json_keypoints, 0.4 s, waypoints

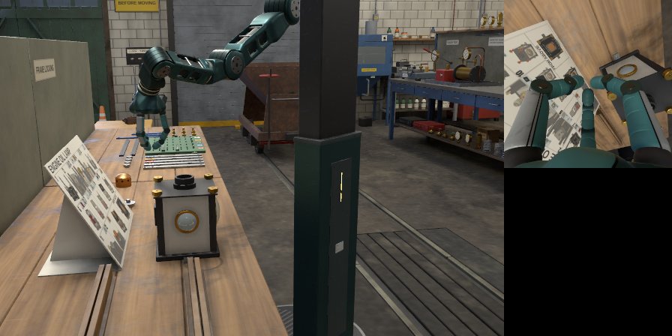R 104 550 249, -1 -1 -100, -100 8 1, 11, tips 0 -16 151, 11 7 149, -11 7 149. Base. Camera -1084 1362 517, 68 -70 -23, -72 -69 -1
{"arm": {"points": [104.3, 550.9, 369.1, 119.3, 548.7, 249.0, 87.9, 551.2, 249.2], "thumb": [0.0, -15.9, 150.6], "index": [11.4, 6.6, 149.4], "middle": [-11.3, 6.5, 149.5]}, "base": [0.0, 0.0, 0.000]}

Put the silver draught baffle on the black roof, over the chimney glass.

{"arm": {"points": [242.6, 534.5, 392.7, 264.3, 530.2, 272.7, 221.2, 538.4, 272.6], "thumb": [0.0, -20.7, 152.5], "index": [18.0, 9.8, 152.1], "middle": [-17.4, 10.0, 152.2]}}
